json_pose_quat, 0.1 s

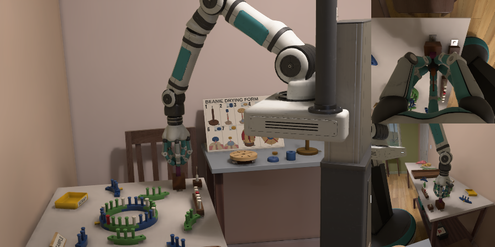R 555 -82 795, -1 -1 -100, -93 38 0, 23, tips 0 -20 146, 18 -8 146, 13 14 146, -11 16 146, -18 -5 146. Base. Camera -321 1466 1339, 46 -86 -22, -88 -46 -5
{"arm": {"position": [0.555, -0.082, 0.795], "rotation": [0.004, 0.558, -0.830, 0.000], "gripper": 0.023, "thumb": [0.000, -0.020, 0.146], "index": [0.018, -0.008, 0.146], "middle": [0.013, 0.014, 0.146], "ring": [-0.011, 0.016, 0.146], "little": [-0.018, -0.005, 0.146]}, "base": [0.000, 0.000, 0.000]}

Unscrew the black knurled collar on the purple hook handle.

{"arm": {"rotation": [0.005, 0.566, -0.824, 0.000], "thumb": [0.000, -0.020, 0.145], "index": [0.017, -0.008, 0.146], "middle": [0.013, 0.013, 0.146], "ring": [-0.011, 0.017, 0.145], "little": [-0.018, -0.005, 0.145]}}
